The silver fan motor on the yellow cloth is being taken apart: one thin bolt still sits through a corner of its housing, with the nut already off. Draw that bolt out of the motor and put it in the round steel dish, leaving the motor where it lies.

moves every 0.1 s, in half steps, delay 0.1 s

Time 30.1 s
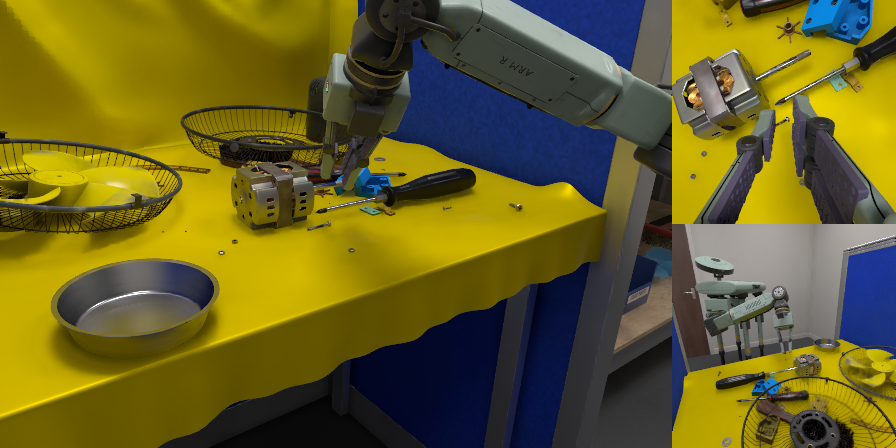C522 R503552433481585549598518506015e598534411

R503506501484534507500
R503504501482534508500
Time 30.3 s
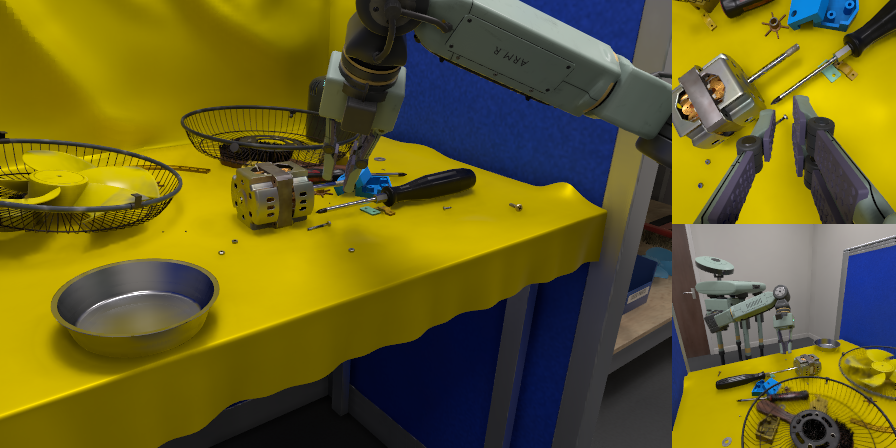C522 R503552433485588545598520492015e597532409

R503508501481534506500
R501510504483532506500
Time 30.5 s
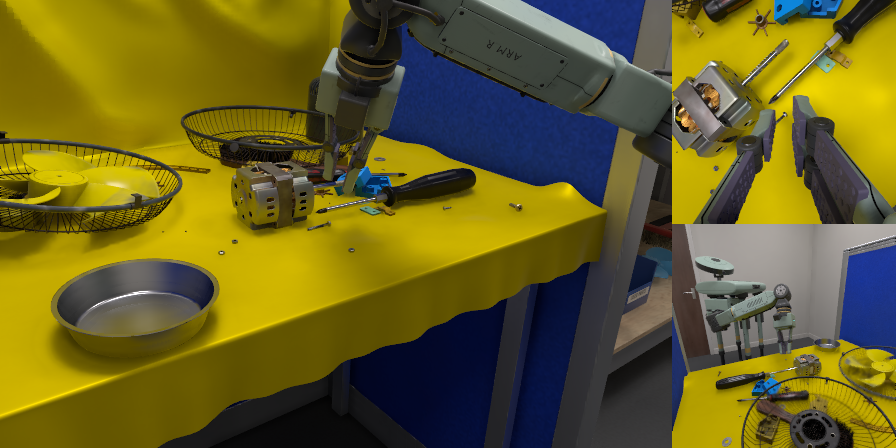C522 R504553433488591540595522478015e595532408

R499512503484532507500e488494489
R499512504484534507500e490490489
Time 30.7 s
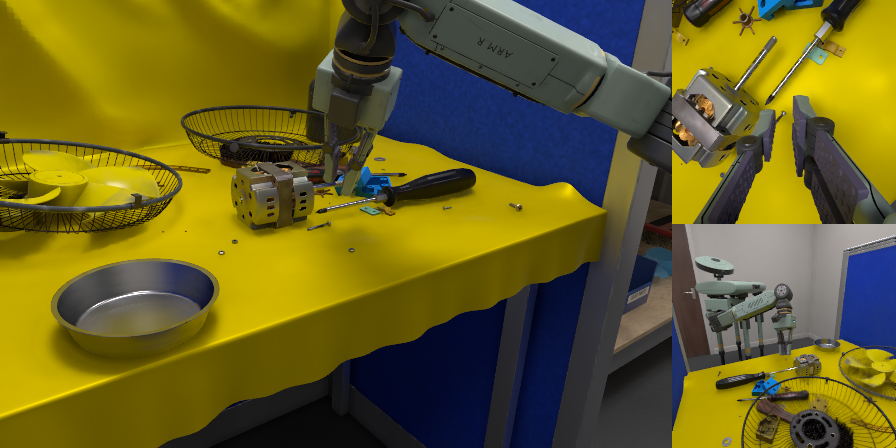C522 R504554434491593536591522466015e593532407

R497512503483534506500e486494483
R497512503483534506500
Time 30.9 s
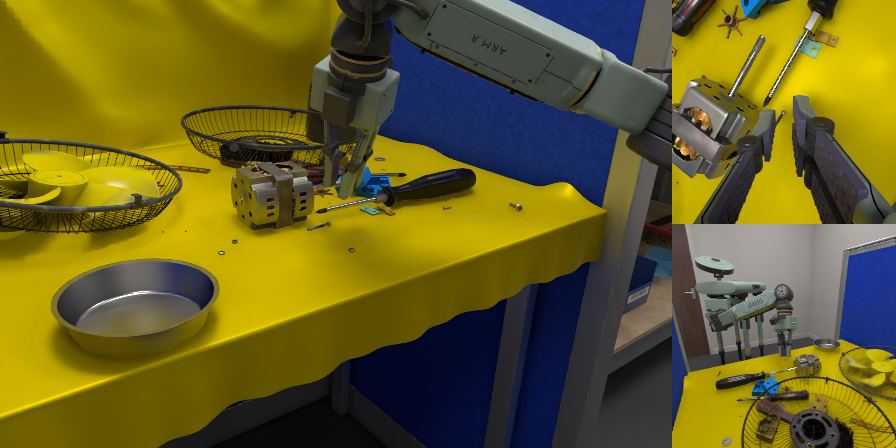C522 R503556434493595531586522454015e591531405

R497514503481534506500
R497516503484532507500
